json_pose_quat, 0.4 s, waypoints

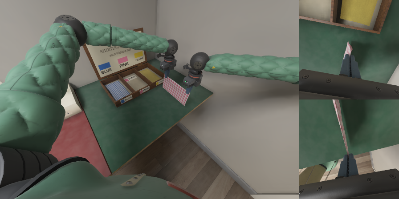R 679 -111 964, 0 0 -100, 74 -67 0, 2. L 819 46 963, 1 0 -100, 75 -67 1, 2. Base. Head 13 48. Camera 142 16 1440, 65 16 -75, 23 -97 0
{"right": {"position": [0.679, -0.111, 0.964], "rotation": [0.001, -0.913, -0.407, -0.001], "gripper": 0.002}, "left": {"position": [0.819, 0.046, 0.963], "rotation": [0.002, 0.913, 0.409, 0.004], "gripper": 0.002}, "base": [0.000, 0.000, 0.000], "head": [0.232, 0.831]}

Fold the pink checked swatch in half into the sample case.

{"right": {"position": [0.700, -0.054, 1.020], "rotation": [0.001, -0.910, -0.414, -0.001], "gripper": 0.001}, "left": {"position": [0.838, 0.105, 1.019], "rotation": [0.000, 0.909, 0.416, 0.001], "gripper": 0.000}}
